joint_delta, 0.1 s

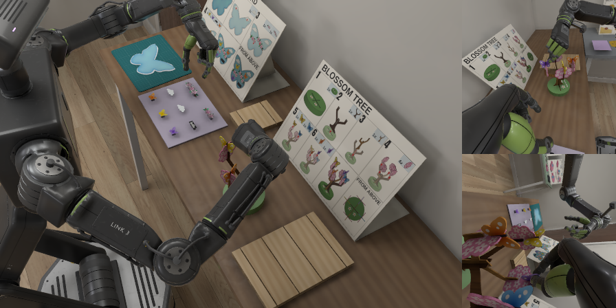R joints 65 47 -53 87 116 -69 -101, 539 -140 195, 49 40 -77, -50 86 13, 0, tips 15 42 124, 16 55 125, 7 44 65, -10 42 58, -21 41 52. L joints 67 43 -41 95 101 -87 8, 463 135 254, -37 -29 -88, -65 76 3, 29, tips 15 -17 124, 15 -77 126, 6 -43 74, -10 -40 66, -21 -39 59. Torso joints 444. Base. Camera 207 -916 1144, 21 62 -76, 94 -33 0

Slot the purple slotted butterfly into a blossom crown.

R492499500499497503493501t501507498i501492497m500500500r500500500l500500500 L500500500500500500500501t500500500i500500500m500500500r500500500l500500500
